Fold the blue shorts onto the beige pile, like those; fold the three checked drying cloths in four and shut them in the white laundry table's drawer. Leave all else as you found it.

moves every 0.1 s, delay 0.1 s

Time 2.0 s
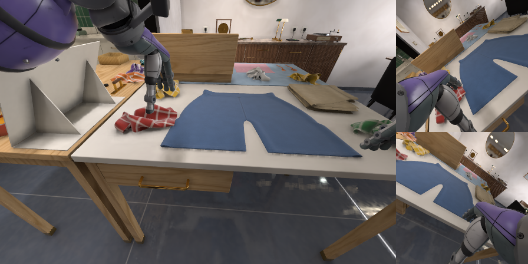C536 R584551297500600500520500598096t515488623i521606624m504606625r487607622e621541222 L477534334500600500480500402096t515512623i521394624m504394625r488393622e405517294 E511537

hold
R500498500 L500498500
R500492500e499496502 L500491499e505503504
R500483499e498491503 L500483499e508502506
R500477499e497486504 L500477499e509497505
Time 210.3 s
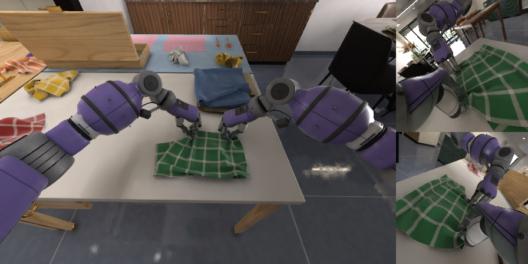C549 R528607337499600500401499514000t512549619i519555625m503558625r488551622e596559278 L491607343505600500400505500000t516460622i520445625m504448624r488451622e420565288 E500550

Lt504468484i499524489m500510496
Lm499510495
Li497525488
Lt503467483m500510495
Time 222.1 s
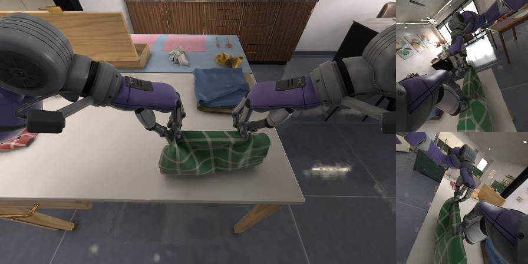C549 R525563302483598502408483535000t512557617i522549623m505561628r488549622e618539258 L485563302517599502408517466000t516461624i522446627m501449626r488453622e389548271 E500550

R500517480496494498500 L499517481496506502500
R500516480496493498500 L499516481496506502500
R500516480496493498500t507516490 L499516480496506502500
R501516480496493498500 L499517480496507502500
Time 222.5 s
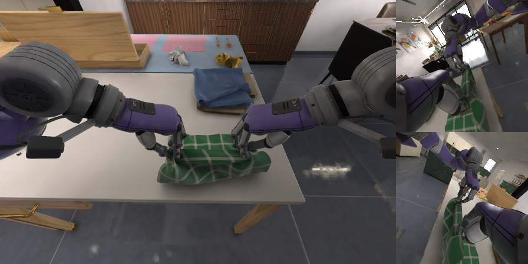C550 R525569295485599497405486528000t512557617i522549623m505561628r488549622e618539256 L485569295515599497405513472000t516461624i522446627m501449626r488453622e389549268 E500550

R501516480496494498500 L500516480496507502500
R500515482496494499500 L500515482496506502500
R500513484497494499500 L499512485497505502500
R500510488497495499500 L499510488497504501500
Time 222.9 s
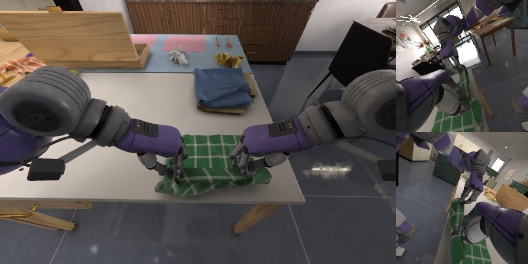C549 R525576288487599491403489521000t512557617i521546622m505560628r488549622e619541254 L485576287512599490403510479000t516461624i522446627m501450626r488453622e388552267 E500550

R500506491498497499500e500498500 L500507491498503501500
R500504495i499491495 L500504495
Rm500483491
R500500500i499490495r500502500
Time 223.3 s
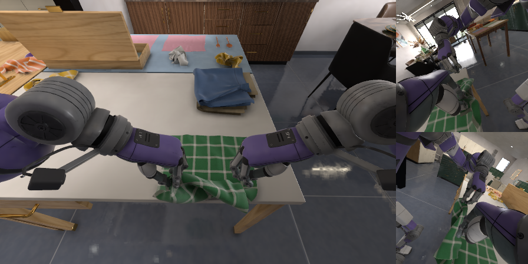C550 R525578284489599488402491518000t511558617i520543621m505560628r488549622e619540253 L485578284510599488402508482000t516461624i522446627m502450626r488453622e388553266 E500550

hold
hold
Rt508512493i500492496m500484492
Rt506504499i501497498m500487494
Rt505497503i502501500m500489495
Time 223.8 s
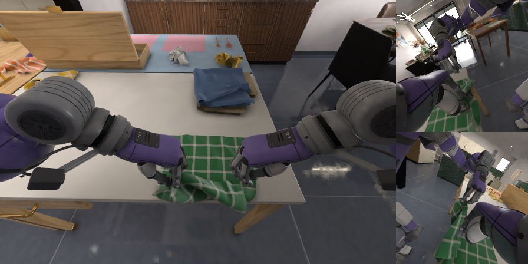C550 R525578284489599488402491518000t510557617i519544621m504560628r488551622e619540253 L484578284510599488402508482000t516461624i522446627m502450626r488453622e388553266 E500550

Rt504490506i503506501m500492496
Rt502486507i501508503m500493497
Ri501507502
Rt502490504
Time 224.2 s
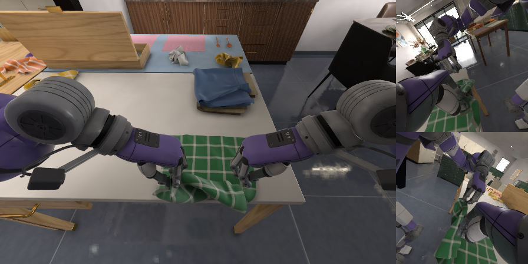C550 R525578284489599488402491518000t511552621i522547622m504558627r488551622e619540253 L485578284510599488402508483000t516461624i522446627m502450626r488453622e388553266 E500550

hold
Rt502491503
Rt501491503i502504502
hold
hold
Ri501504502
Rm500497498
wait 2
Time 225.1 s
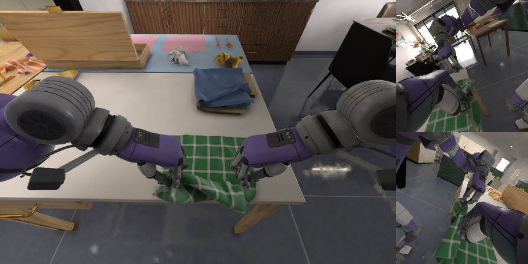C550 R525578284489599488402491518000t512549622i523550623m503556627r488551622e619540253 L485578284510599488402508483000t516461624i522446627m502451625r488453622e388553266 E500550

hold
Rt501493502m500498499
hold
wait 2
Rt502511496i499494498m501496498
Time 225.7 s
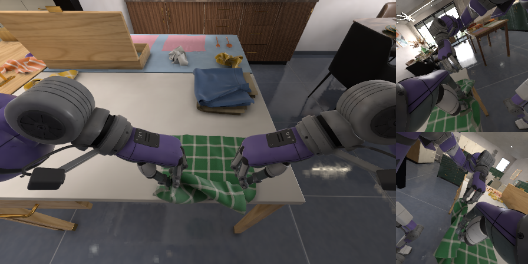C550 R525578284489599488402491518000t512543623i524552624m503554626r488551622e619540253 L485578284510599488402508483000t516461624i522446627m502451625r488453622e388553266 E500550

Rt504524488i498486494m501492496
Rt506531481i497482491m501490494
Rt504521488i497489495m501492496
Rt501505497i498499499m501495497
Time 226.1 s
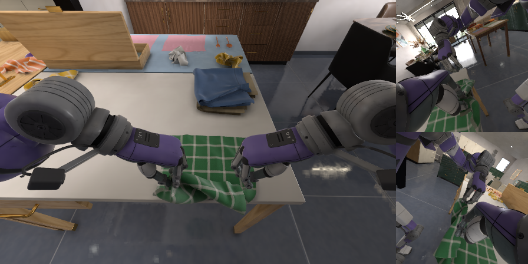C550 R525578284489599488402491518000t514557617i522545621m503552624r488551622e619540253 L485578284510599488402508482000t516461624i522446627m502451625r488453622e388553266 E500550

Rt500495502i501501501m501498499
Rt498487506i500507504m500501501
Rt497486506i500506503
Ri501505502
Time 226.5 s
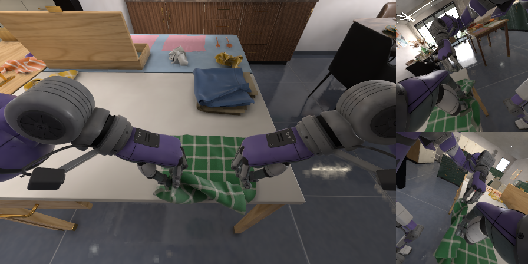C550 R525578284489599488402491518000t514555618i523548624m504552625r488551622e619540253 L484578284510599488402508482000t516461624i522446627m502451625r488453622e388553266 E500550

Rt497487504
Ri502504502
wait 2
Rt496488503i502504502
Ri502505502
hold
Rt495488504i502505502
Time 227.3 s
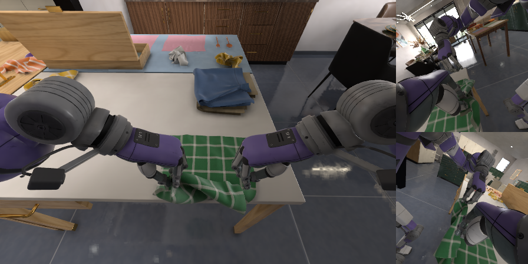C550 R525578284489599488402491518000t515553617i524547624m504551624r488551622e619540253 L485578284510599488402508482000t516461624i522446627m502451625r488453622e388553266 E500550

Ri503506502
R503499501500501500500 L500498501
R505498501500503500500i503505502m500503501 L500495503501500499500
R509497502500506500500t494487503i502505501m500504501r500502500 L500492505503500499500
R511496503499508500500t494483504i501506502m500508502r500506500 L500490507504500499500
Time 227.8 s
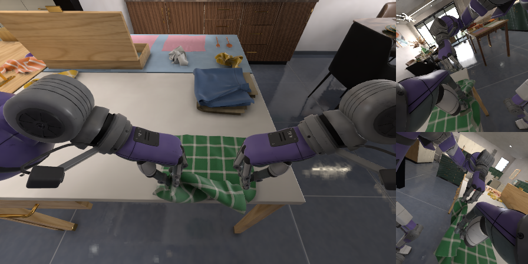C550 R526577285488599488402491519000t515551618i527553626m504550624r488551622e620540252 L485577285511599488402509483000t516461624i522446627m502451625r488453622e388553266 E500550

R514495504499510500500t494484503i499508501m500509501r500508500 L500488508504500499500
R515495505498512500500t499489502i498507501r500508500 L500487510505500498500
R516495505498512501500t502493502i498506500m500505500r500507500 L500485510505499498500
R516495505498513501500i498503499m500504500r500505500 L499485510505499498500
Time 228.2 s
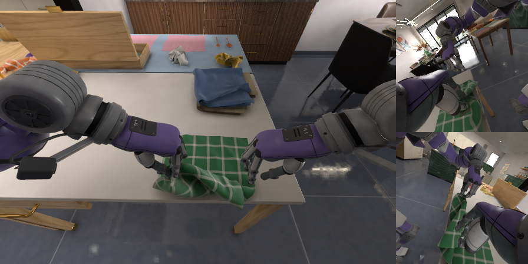C550 R531575286487598489406491533011t509533621i527560628m504559625r488558622e622535245 L485572288513599495402512483000t516461624i522446627m502451625r488453622e388551267 E500550

R515495505498513501500t503497501i498504499m500504500r500505500 L500484509504499498500e499491503
R513496505497513501500i498502499m500503500 L500484509504500498500
R512496506497514502500t502497501i498504499m500504500r500504500 L499484509504500498500
R511497506497515502500t501497501i498503499m500504500r500503500 L499483508503500498500
